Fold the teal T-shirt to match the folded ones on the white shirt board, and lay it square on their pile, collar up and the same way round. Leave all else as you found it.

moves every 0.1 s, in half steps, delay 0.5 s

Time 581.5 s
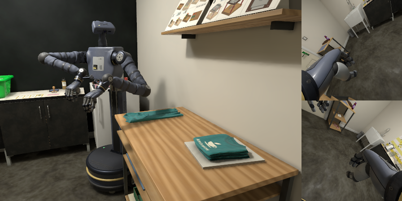C515 R352590594492599491461489408023t515528624i521566625m504565625r487566622l473568609e290518642 L394590531486598487568519571022t515472625i521435626m504434625r488434622l472433610e478576592

B500500435
B500500439
R501500498 B500500444
B500500449
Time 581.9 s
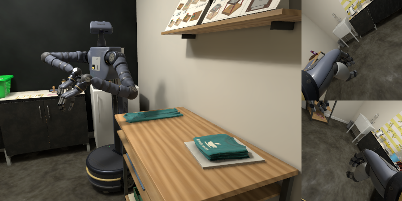C515 R333590608490599494441489420023t515528624i521566625m504565625r487566622l473568609e283518669 L359590537483598490582519554022t515472625i521435626m504434625r488434622l472433610e455576578

B500500454
L503500499 B500500460
B500500466
B500500472
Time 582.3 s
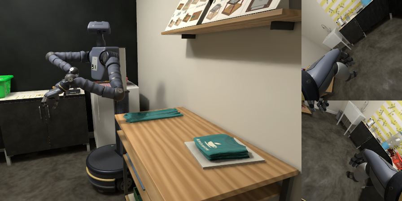C515 R318590625489599496426489434023t515528624i521566625m504565625r487566622l473568609e282518691 L329590549482598494592519535022t515472625i521435626m504434625r488434622l472433610e435576570

R503498499500498500500 B500500477
B500500483
R501500498 L503498499 B500500490
hold
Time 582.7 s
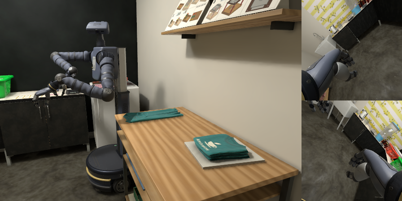C515 R312590635489599497419489443023t515528624i521566625m504565625r487566622l473568609e284518706 L314590558481598496595519525022t515472625i521435626m504434625r488434622l472433610e420576567

B502500503
B507500510
B512500518
B517500525
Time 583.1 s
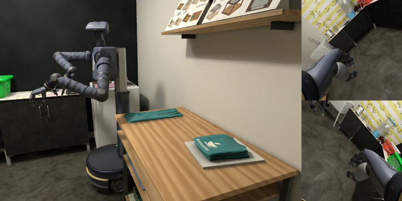C515 R309590640488599498416489447023t515528624i521566625m504565625r487566622l473568609e285518712 L307590564481598497596519519022t515472625i521435626m504434625r488434622l472433610e414575566

L499502497 B521501532
B526501538
R501500498 B531501544
L499502497 B535502549
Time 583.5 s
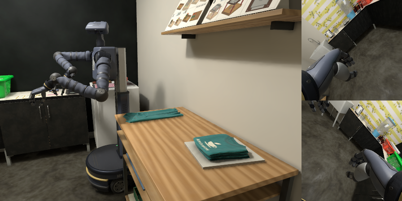C515 R308590638488599497417489446023t515528624i521566625m504565625r487566622l473568609e282518708 L307590562481598497596520520022t515472625i521435626m504434625r488434622l472433610e415575565

R499500497 L499502497 B538502557
B542502560
B546503565
B548503571
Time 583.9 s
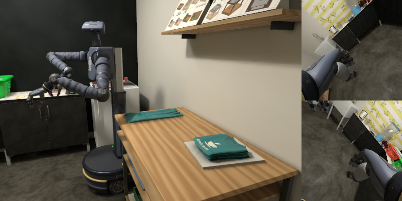C515 R305590625489599496422489438023t515528624i521566625m504565625r487566622l473568609e270518690 L311590549481598495594520529022t515472625i521435626m504434625r488434622l472433610e418575563

B551504574
B553504576
R501500498 B555504579
L503502499 B557504581
